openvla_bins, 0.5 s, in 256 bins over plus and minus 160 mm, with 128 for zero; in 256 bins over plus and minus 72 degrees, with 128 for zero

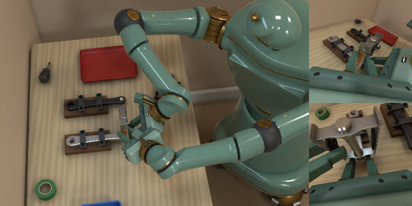R -78 93 1625, -69 49 53, -13 -80 58, 27. L -90 90 1560, -58 -36 73, 77 -54 35, 20. Camera 2216, -2 -58 -81

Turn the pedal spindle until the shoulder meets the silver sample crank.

125 123 132 127 90 72 63 147 120 129 127 113 108 45
